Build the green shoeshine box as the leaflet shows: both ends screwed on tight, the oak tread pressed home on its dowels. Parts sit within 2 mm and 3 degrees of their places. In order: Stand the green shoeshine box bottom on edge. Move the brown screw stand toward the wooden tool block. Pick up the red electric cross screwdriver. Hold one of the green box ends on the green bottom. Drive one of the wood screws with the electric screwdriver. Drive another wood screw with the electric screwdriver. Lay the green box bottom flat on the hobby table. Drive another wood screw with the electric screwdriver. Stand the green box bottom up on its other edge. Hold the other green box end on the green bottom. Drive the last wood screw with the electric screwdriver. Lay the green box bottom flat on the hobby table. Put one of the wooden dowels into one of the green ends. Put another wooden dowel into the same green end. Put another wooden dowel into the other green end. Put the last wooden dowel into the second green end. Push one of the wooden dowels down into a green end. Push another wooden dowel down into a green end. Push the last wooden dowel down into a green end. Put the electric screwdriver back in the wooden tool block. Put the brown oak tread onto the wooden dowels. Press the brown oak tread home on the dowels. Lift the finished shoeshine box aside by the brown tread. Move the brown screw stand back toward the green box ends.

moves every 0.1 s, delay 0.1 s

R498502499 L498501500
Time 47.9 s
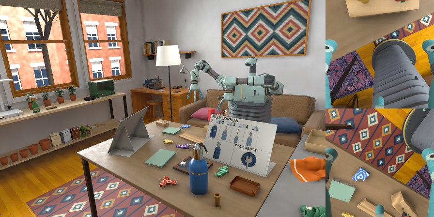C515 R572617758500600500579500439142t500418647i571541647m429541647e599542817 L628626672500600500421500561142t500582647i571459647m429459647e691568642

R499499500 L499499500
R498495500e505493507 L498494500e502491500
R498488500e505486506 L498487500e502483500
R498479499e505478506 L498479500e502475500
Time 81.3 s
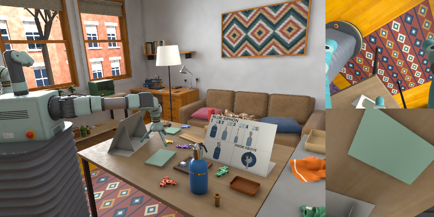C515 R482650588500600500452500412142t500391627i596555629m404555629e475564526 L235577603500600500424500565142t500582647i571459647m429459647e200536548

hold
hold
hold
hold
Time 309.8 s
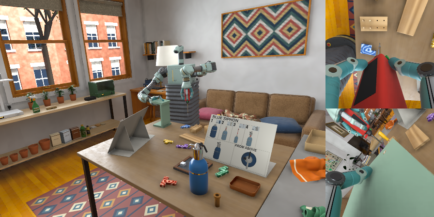C515 R492619745579511440482598495008t500478646i501505644m492504642e433619846 L543598702502600498487498401039t500524645i521481645m472494645e602541732

Rt499539476 L453455527
Rt499539476 L453455527
Rt499539476 L454455527501500500500
Rt499539476 L454455527
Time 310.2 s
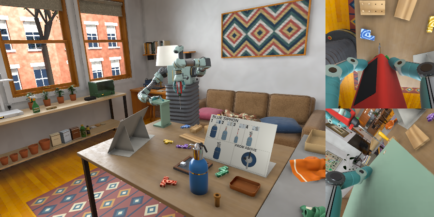C515 R492619745579511440482598495008t500478646i501505644m492504642e433619846 L528583711502600498487498401039t500524645i521481645m472494645e590531735

Rt499539476 L453455527
Rt499539476 L453456526
Rt499539476 L453461526
Rt499539476 L453468526
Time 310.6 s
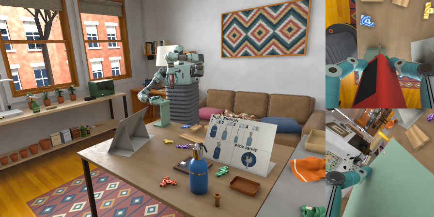C515 R492619745579511440482598495008t500478646i501505644m492504642e433619846 L515570719502600499487499401039t500524645i521481645m472494645e579524738

Rt499539476 L450481529
Rt499539476 L447492530
Rt499539476 L452502527
Rt499539476 L462506520
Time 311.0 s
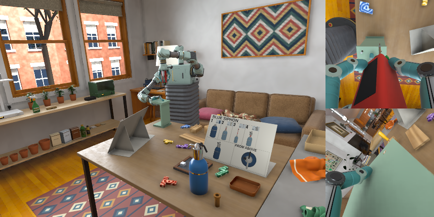C515 R492619745579511440482598495008t500478646i501505644m492504642e433619846 L496564730503600499487499401039t500524645i521481645m472494645e559519747

Rt499539476 L478506511500500501500
Rt499539476 L490503503
Rt499539476
Rt499539476
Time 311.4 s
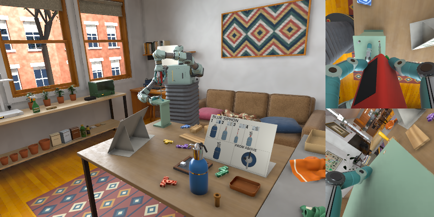C515 R492619745579511440482598495008t500478646i501505644m492504642e433619846 L490565734502600498487499401039t500524645i521481645m472494645e555520748

Rt499539476
Rt499539476
Rt499539476 L498503498
Rt499539476 L499507498
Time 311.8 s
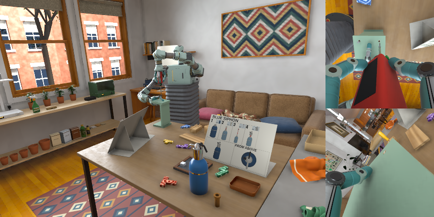C515 R492619745579511440482598495008t500478646i501505644m492504642e433619846 L490565734502600498487499401039t500524645i521481645m472494645e555520748

Rt499539476 L500512497
Rt499539476 L500517497
Rt499539476 L500518497
Rt499539476 L499517498
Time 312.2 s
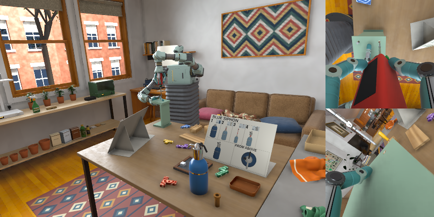C515 R492619745579511440482598495008t500478646i501505644m492504642e433619846 L490570734502600498487499401039t500524645i521481645m472494645e555523747

Rt499539476 L499514497
Rt499539476 L499514498
Rt499539476 L500513497
Rt499539476 L500512497
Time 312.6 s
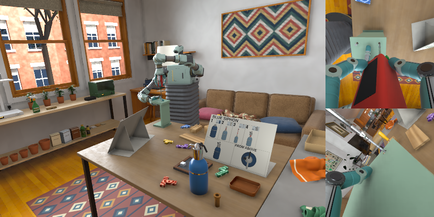C515 R492619745579511440482598495008t500478646i501505644m492504642e433619846 L490575734502600498487499401039t500524645i521481645m472494645e556526745

Rt499539476 L500509497
Rt499539476 L499505497
Rt499539476
Rt499539476
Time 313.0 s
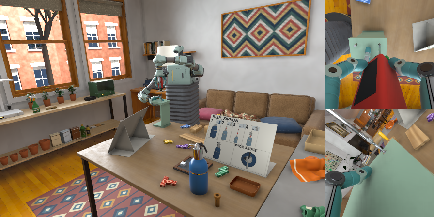C515 R492619745579511440482598495008t500478646i501505644m492504642e433619846 L491577734502600498487499401039t500524645i521481645m472494645e556527744

Rt499539476
Rt499539476
Rt499539476
Rt499539476
Rt499539476 L500500497
Rt499539476
Rt499539476
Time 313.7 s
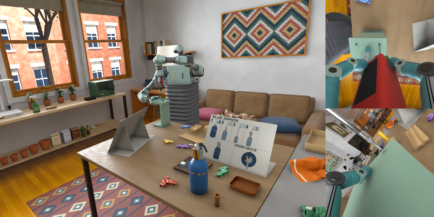C515 R492619745579511440482598495008t500478646i501505644m492504642e433619846 L491577734502600498487499401039t500524645i521481645m472494645e556527744

Rt499539476
Rt499539476
Rt499539476
Rt499539476
Rt499539476
Rt499539476 L499503497
Rt499539476 L499506497
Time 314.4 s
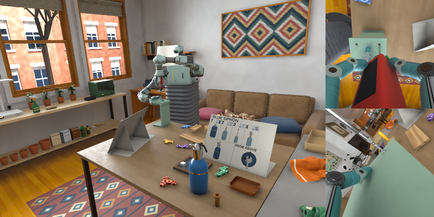C515 R492619745579511440482598495008t500478646i501505644m492504642e433619846 L491577734502600498487499401039t500524645i521481645m472494645e556527744

Rt499539476 L500509497
Rt499539476 L500510497
Rt498539476 L500510497
Rt498539476 L499511497
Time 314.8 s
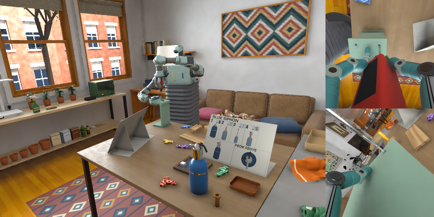C515 R492619745579511440482598494008t500478646i501505644m492504642e433619846 L491578734502600498487498401039t500524645i521481645m472494645e557528744

Rt498539476 L499512497
Rt498539476 L499511497501501499500
Rt498539476
Rt498539476 L499511496
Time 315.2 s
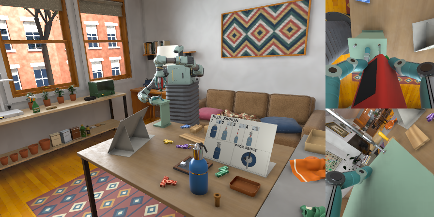C515 R492619745579511440482598495008t500478646i501505644m492504642e433619846 L491578734501600498487498401039t500524645i521481645m472494645e557528744

Rt498539476 L499512496
Rt498539476
Rt498539476
Rt498539476
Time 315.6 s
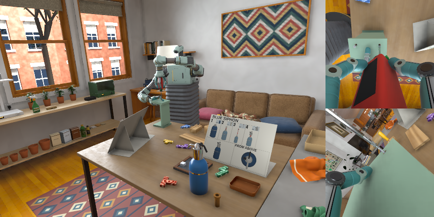C515 R492619745579511440482598495008t500478646i501505644m492504642e433619846 L491578734501600498487499401039t500524645i521480645m472494645e557528744

Rt498539476
Rt498539476
Rt498539476 L499511496
Rt498539476
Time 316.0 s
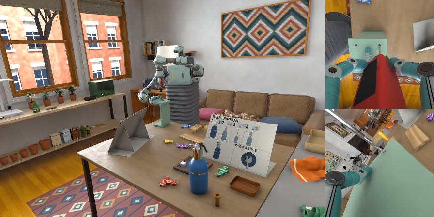C515 R492619745579511440482598495008t500478646i501505644m492504642e433619846 L491579734501600498487499401039t500524645i521480645m472494645e557529744

Rt498539476 L499511496
Rt498539476 L499511496
Rt498539476
Rt498539476
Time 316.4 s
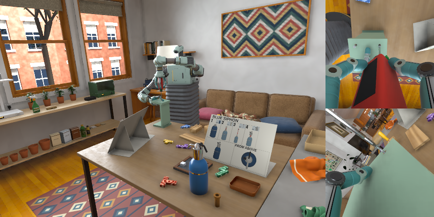C515 R492619745579511440482598495008t500478646i501505644m492504642e433619846 L491579734501600498487499401039t500524645i521480645m472494645e557529743

Rt498539476
Rt498539476
Rt498539476
Rt498539476
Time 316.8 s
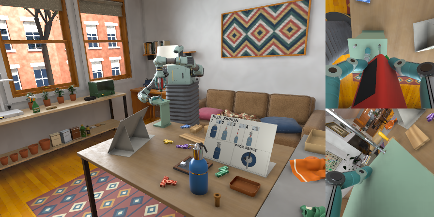C515 R492619745579511440482598495008t500478646i501505644m492504642e433619846 L491579734502600499487499401039t500524645i521480645m472494645e557529743

Rt498539476
Rt498539476 L499511496
Rt498539476 L499513496
Rt498539476 L499516496
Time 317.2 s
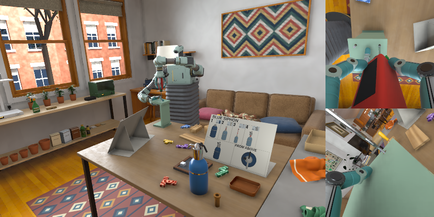C515 R492619745579511440482598495008t500478646i501505644m492504642e433619846 L491579734502600499487499401039t500524645i521480645m472494645e557529743

Rt498539476 L499519496
Rt498539476 L499521496t500463474i458532459m550519458
Rt498539476 L499522496
Rt498539476 L499522496
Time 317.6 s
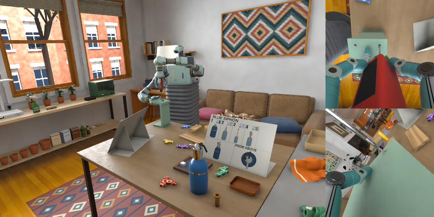C515 R492619745579512440481598495008t500478646i501505644m492504642e433619846 L491580734501600498487498401039t500524645i521480645m472494645e557529743

Rt498539476 L499523496
Rt498539476
Rt498539476 L498523495
Rt498539476 L498523495
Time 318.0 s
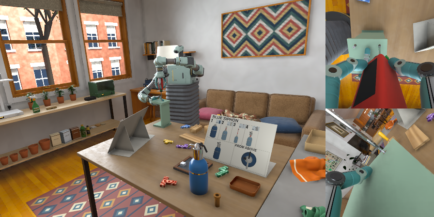C515 R492619745579512440482598495008t500478646i501505644m492504642e433619846 L491580734501600498488498401039t500524644i521480645m472494645e557530743

Rt498539476
Rt498539476 L499523496
Rt498539476 L499523496
Rt498539476 L499523496
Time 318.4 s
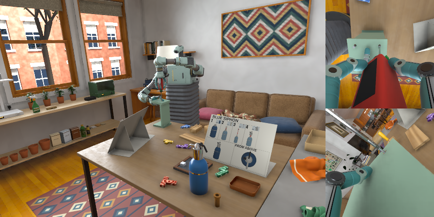C515 R492619745579512440482598495008t500478646i501505644m492504642e433619846 L491581734501600498488498401039t500524644i521480645m472494645e557530743

Rt498539476
Rt498539476 L499523495
Rt498539476 L499523495
Rt498539476
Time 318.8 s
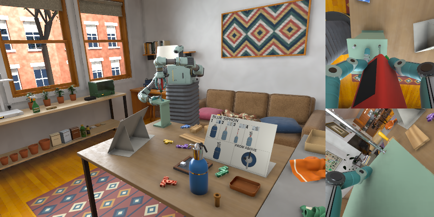C515 R492619745579512440482598495008t500478646i501505644m492504642e433619846 L491581734501600498488498401039t500524644i521480645m472494645e557530743

Rt498539476 L499523496
Rt498539476 L499523496
Rt498539476 L498523496
Rt498539476
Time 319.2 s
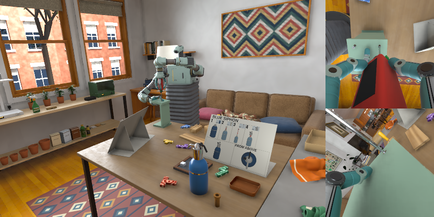C515 R492619745579512440482598495008t500478646i501505644m492504642e433619846 L491581734501600498488498401039t500524644i521480645m472494645e557530743

Rt498539476 L498523496
Rt498539476 L499524496
Rt498539476
Rt498539475
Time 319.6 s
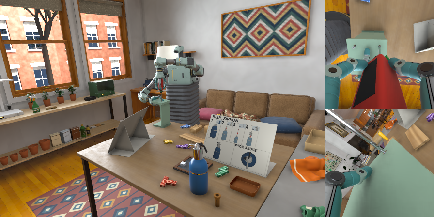C515 R492619745579512440482598495008t500478646i501505644m492504642e433619846 L491582734501600498488498401039t500524644i521480645m472494645e557531743

Rt498539475
Rt498539476
Rt498539476 L498524495
Rt498539476
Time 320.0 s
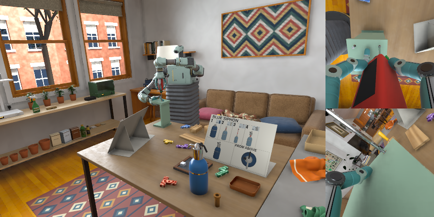C515 R492619745579512440482598495008t500478646i501505644m492504642e433619846 L491582734501600498488498401039t500524644i520480645m472494645e557531743

Rt498539475
Rt498539475 L499524496
Rt498539475i464473440
Rt498539476
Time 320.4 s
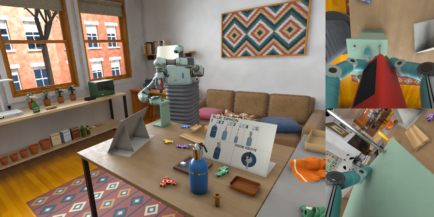C515 R492619745579512440482598495008t500478646i501505644m492504642e433619846 L491582734501600498488498401038t500524644i520480645m472494645e557531743

Rt498539476
Rt498539476 L498524496
Rt499541471i463474448
Rt499540474i465474450
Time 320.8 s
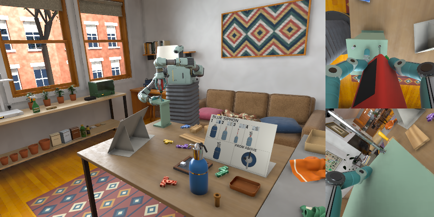C515 R492619745579512440482598495008t500478646i501505644m492504642e433619846 L491583734501600498489498401038t500524644i520480645m472494645e557531742

Rt499540473 L499524496
Rt499540473i465473449
Rt499540474 L499524496
Rt499540474
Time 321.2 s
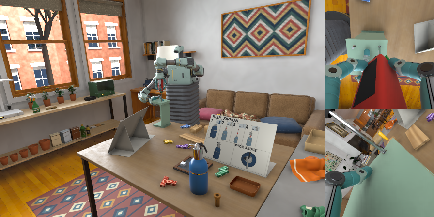C515 R492619745579512440482598495008t500478646i501505644m492505642e433619846 L491583734501600498489498401038t500524644i520480645m471494645e557531742

Rt499540474 L498524496
Rt499540474
Rt499540474 L498524496
Rt499540474 L499524496
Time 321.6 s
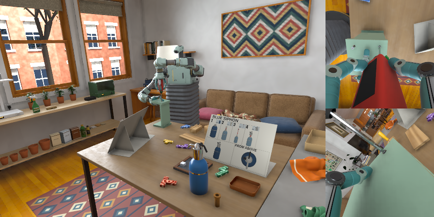C515 R492619745579512440482598495008t500478646i501505644m492504642e433619846 L491583734501600498489498401038t500524644i520480645m471494645e557532742

Rt499540474 L499524496
Rt499540474
Rt499540474
Rt499540474i464474448
